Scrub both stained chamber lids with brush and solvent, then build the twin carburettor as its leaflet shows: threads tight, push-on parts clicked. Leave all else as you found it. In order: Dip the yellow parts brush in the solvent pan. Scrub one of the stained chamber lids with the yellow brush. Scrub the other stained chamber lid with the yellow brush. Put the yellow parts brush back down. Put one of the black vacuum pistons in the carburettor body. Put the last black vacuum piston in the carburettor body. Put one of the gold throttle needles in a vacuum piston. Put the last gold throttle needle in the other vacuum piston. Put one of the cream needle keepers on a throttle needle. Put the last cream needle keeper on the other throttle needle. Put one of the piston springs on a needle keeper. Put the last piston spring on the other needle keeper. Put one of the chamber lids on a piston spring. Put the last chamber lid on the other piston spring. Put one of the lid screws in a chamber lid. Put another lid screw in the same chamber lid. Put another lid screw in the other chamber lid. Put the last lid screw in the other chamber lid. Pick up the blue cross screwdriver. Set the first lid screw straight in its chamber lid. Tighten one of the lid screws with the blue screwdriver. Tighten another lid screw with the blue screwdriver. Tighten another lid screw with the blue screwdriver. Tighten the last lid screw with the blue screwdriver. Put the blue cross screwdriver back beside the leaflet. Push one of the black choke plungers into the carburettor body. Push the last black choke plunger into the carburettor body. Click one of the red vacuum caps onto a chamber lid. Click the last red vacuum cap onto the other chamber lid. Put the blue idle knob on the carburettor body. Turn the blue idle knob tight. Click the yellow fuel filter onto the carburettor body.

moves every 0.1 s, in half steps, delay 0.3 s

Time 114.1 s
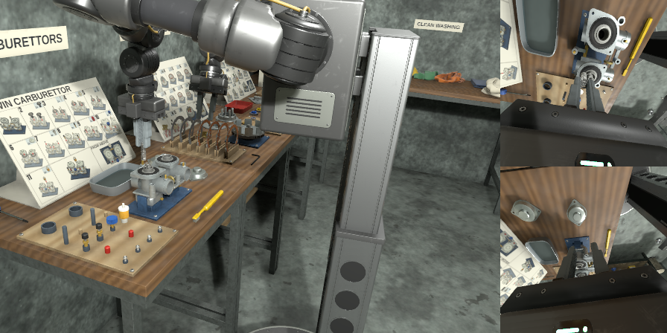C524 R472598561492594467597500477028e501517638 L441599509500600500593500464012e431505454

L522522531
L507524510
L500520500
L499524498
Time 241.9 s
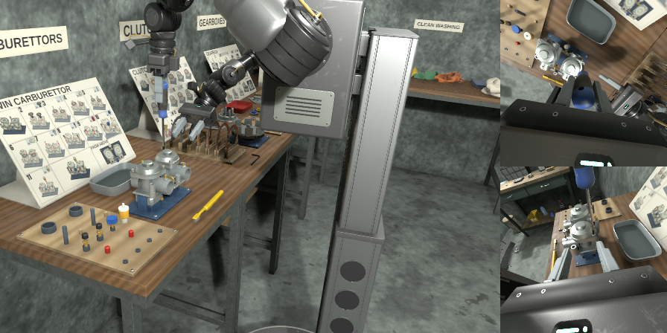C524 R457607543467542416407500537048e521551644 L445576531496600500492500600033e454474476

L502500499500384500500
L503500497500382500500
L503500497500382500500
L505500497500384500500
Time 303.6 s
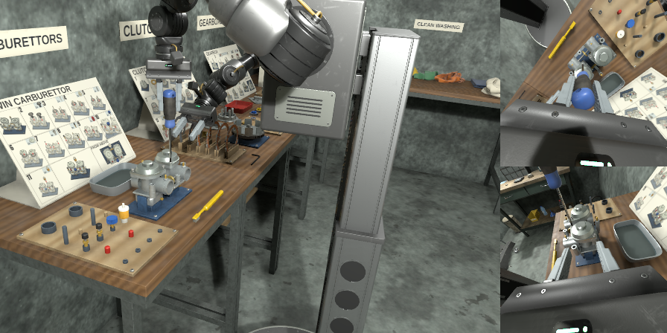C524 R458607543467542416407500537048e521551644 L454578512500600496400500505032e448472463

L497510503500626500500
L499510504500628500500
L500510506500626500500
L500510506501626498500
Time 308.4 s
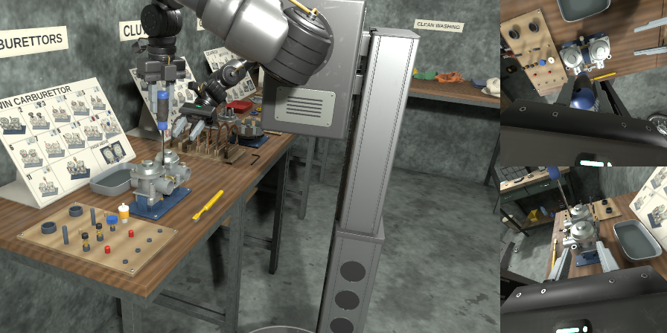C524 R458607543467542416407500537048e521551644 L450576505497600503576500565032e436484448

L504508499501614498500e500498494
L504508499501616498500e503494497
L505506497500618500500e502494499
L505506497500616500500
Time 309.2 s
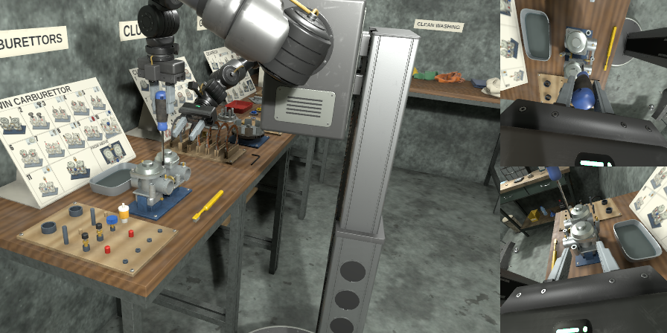C524 R458607543467542416407500537048e521551644 L451577505503600504579500438032e437482447

L502506494500618500500e511486514
L499506496500616500500
L499506496500614500500
L497506495500616500500e513486514
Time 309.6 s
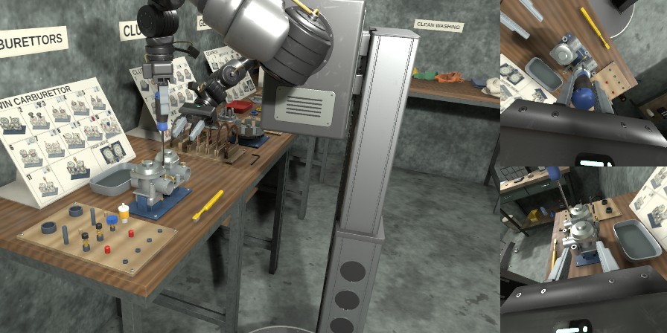C524 R458607543467542416407500537048e521551644 L452577504504600500507500400032e439479449

L497506495500618500500
L497506497500616500500
L494506498500616500500e513486514
L494506498501616498500
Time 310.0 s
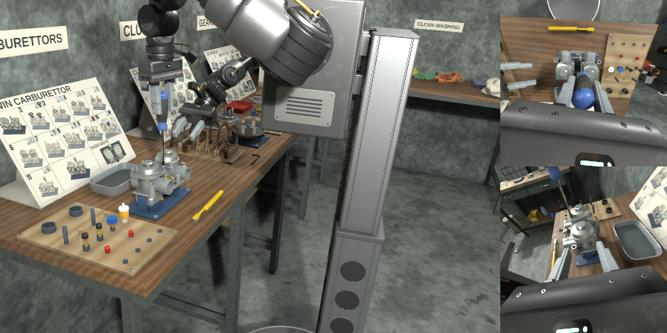C524 R458607543467542416407500537048e521551644 L452577503503600497431500428032e442475452

L494506498501616498500
L496506501500618500500e512486510
L496506501500616500500
L497506503500614500500e510486507
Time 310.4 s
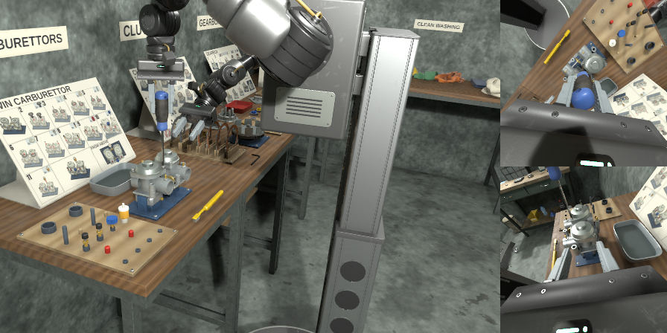C524 R458607543467542416407500537048e521551644 L450577503500600495400500503032e444472454

L497506503501616498500
L497506503501618498500e509490505
L499506504501616498500
L501506504500618500500
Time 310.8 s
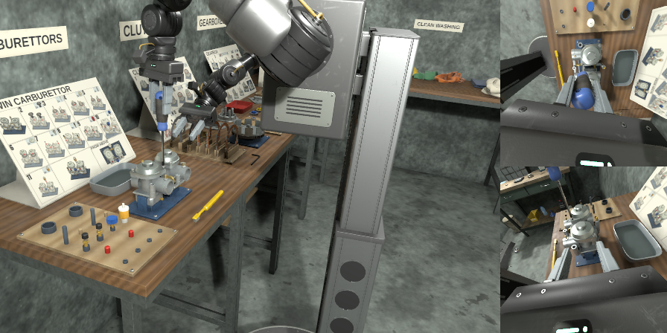C524 R458607543467542416407500537048e521551644 L450577503496600497435500576032e447469455

L501506504500618500500e506494502
L501506504501610498500
L501506502501568498500
L502506501500528500500
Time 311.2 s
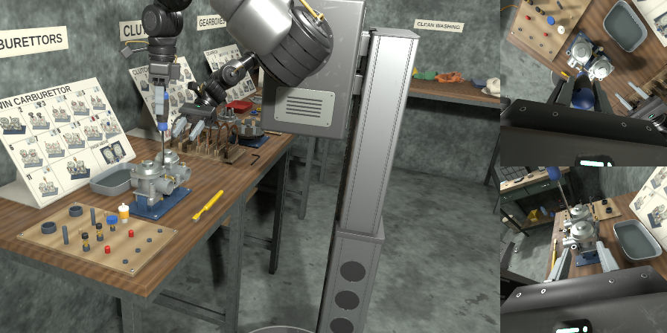C524 R458607543467542416407500537048e521551644 L449577504495600501514500599032e449467456

hold
hold
L499498498501488498500
L499490498501468498500
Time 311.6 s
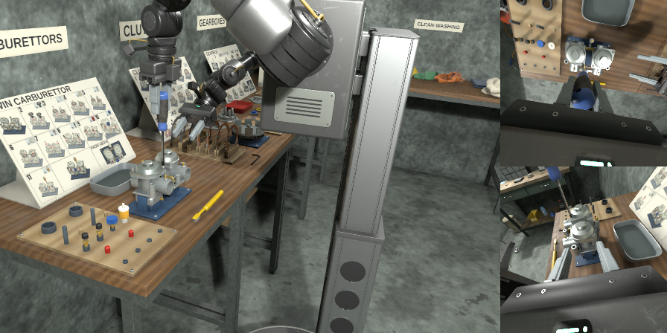C524 R458607543467542416407500537048e521551644 L450577505496600502543500590032e449466455

L499490498501434498500e502496499
L501494496500402500500e501500504
L502498494500384500500
L502500494500382500500
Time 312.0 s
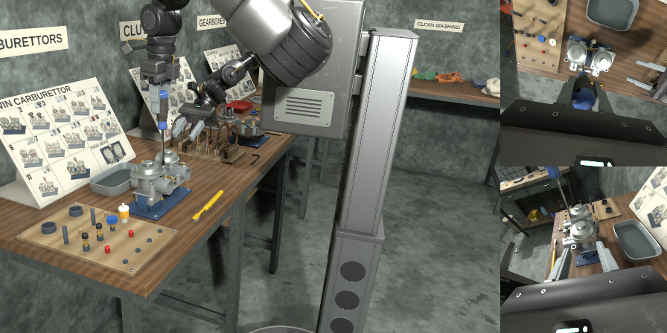C524 R457607543467542416407500537048e521551644 L449576504496600501519500598032e450466455

L502500494500382500500
L503500497500382500500e494510500
L503500497500384500500
L505498497500384500500
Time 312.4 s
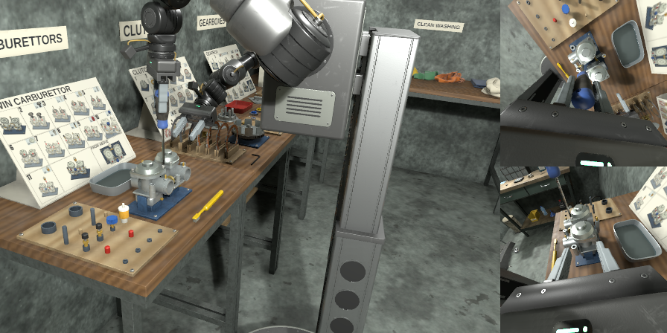C524 R458607543467542416407500537048e521551644 L450575503497600498439500579032e447468454

L505498497500384500500
L506500500500382500500e487514494
L504500499500382500500
L504500501500382500500
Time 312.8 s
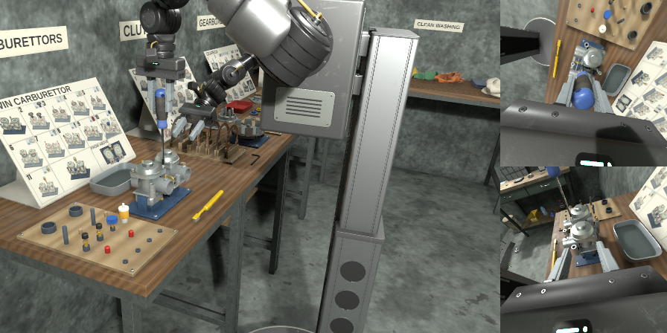C524 R458607543467542416407500537048e521551644 L450575503500600496400500507032e445471453

L505500504500382500500e487516488
L505500504500382500500
L503500503500384500500
L501500504500382500500e489516488
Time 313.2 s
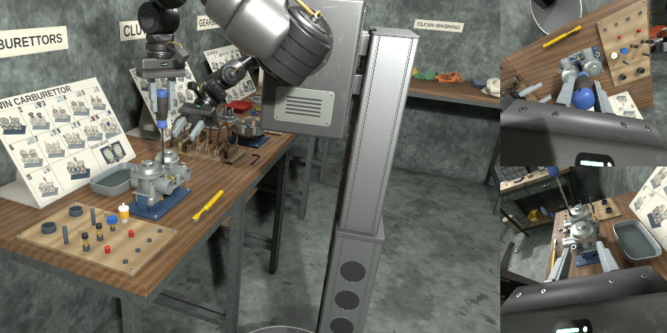C524 R457607543467542416407500537048e521551644 L451575503503600497430500428032e442475451

L501500504501382498500
L501500504501382498500
L499498504500384500500e492510493
L499500504498382499500
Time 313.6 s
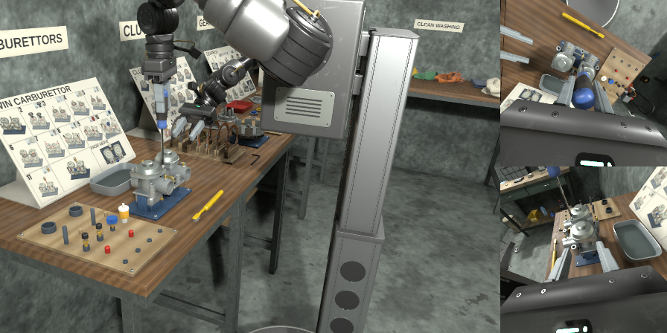C524 R458607543467542416407500537048e521551644 L452575504504600501508500400032e439478448

L499500504500382500500
L497500503500390500500e495510496
L498502501500432500500
L500506500500482500500
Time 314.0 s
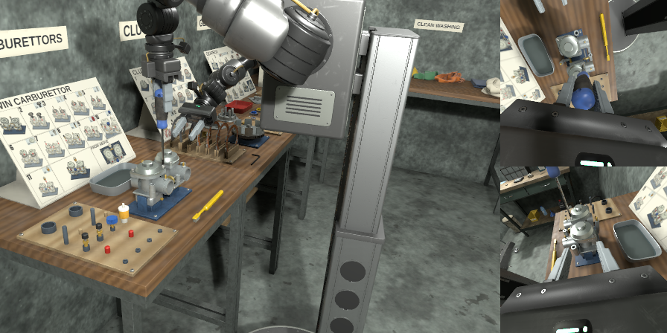C524 R458607543467542416407500537048e521551644 L451575505503600504581500441032e437481447

L502508499500544500500
L503506497500592500500
L503504497500614500500e507490506
L504504495500620500500
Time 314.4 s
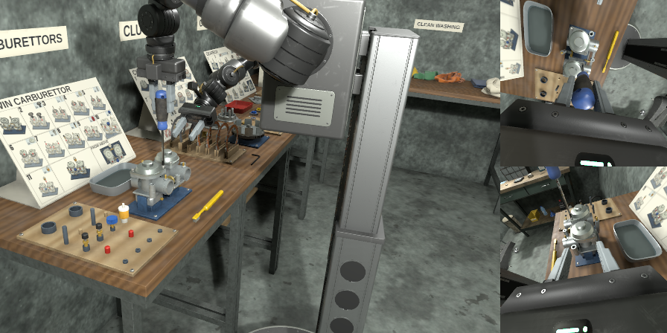C524 R458607543467542416407500537048e521551644 L451576505502600504589500455032e437482447

L502504494500620500500
L502506494500620500500e511486514
L500506494500622500500
L499506496500622500500
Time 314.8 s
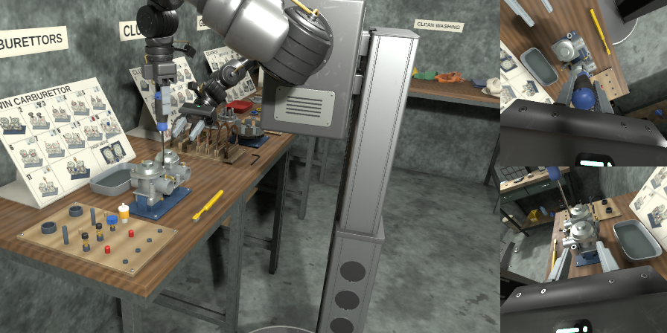C524 R458607543467542416407500537048e521551644 L452577504504600501526500403032e438480448

L497506495500622500500e513484514
L495506494500620500500
L495506496500620500500
L494506498500620500500e514484515
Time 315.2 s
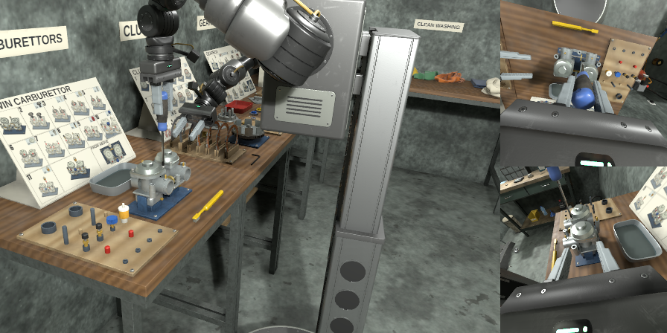C524 R458607543467542416407500537048e521551644 L452577503504600497441500419032e441476451

L494506498500620500500
L496506501502620501500
L496506501500622500500e512486510
L495506503500620500500
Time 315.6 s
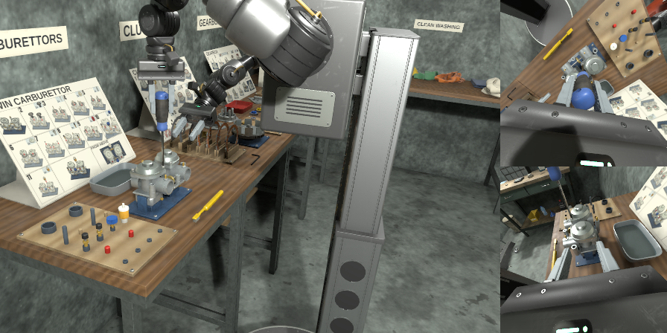C524 R458607543467542416407500537048e521551644 L451577503500600495400500493032e444472454

L495506503501620498500e510488507
L496506505501620498500
L498506506500622500500
L501506504500622500500
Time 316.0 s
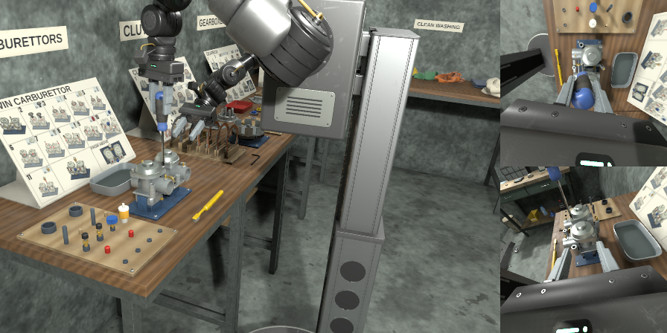C524 R458607543467542416407500537048e521551644 L450577503497600497431500572032e447469455

L501506504501620498500e506492500
L501506504501612498500
L501506502501572498500
hold
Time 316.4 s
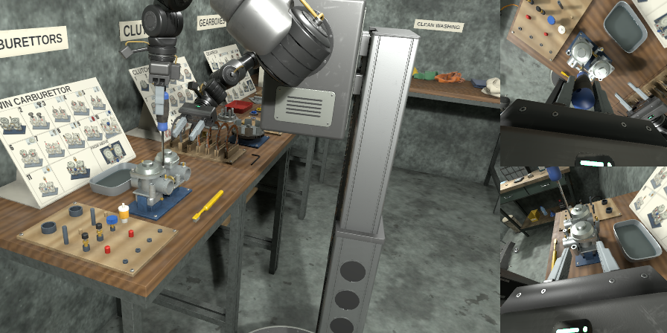C524 R458607543467542416407500537048e521551644 L449577504495600500512500599032e449467456

hold
L502506501500500500500
hold
L501504498500496500500
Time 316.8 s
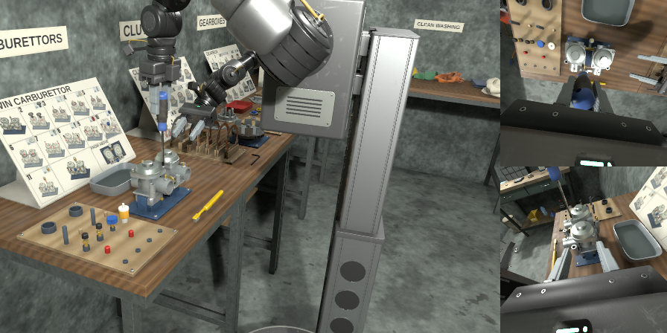C524 R458607543467542416407500537048e521551644 L449577505496600502543500590032e449466455

L501498498501486498500
L499490498501468498500
L499490496501432498500
L502494494500400500500e498502499
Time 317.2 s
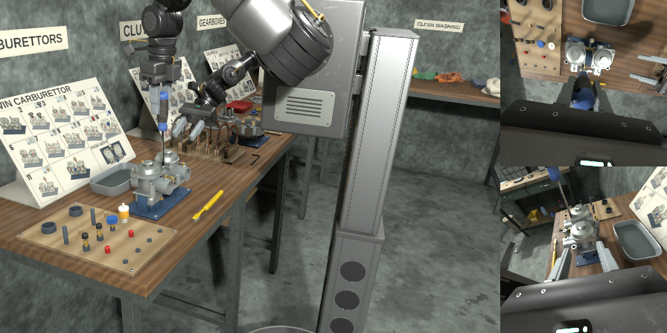C524 R458607543467542416407500537048e521551644 L449577505496600502540500592032e449466455

L501498496500386500500
L501498496500384500500
L501500496500384500500e492510500
L502500494500384500500
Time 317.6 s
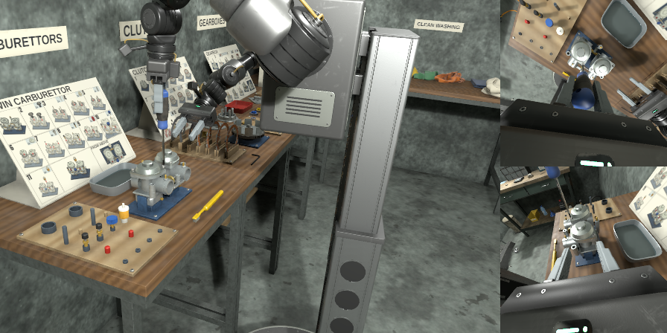C524 R458607543467542416407500537048e521551644 L449575504496600499477500597032e449467455

L504500495500384500500
L505500497500384500500
L507500498500382500500e490512497
L506500500500384500500
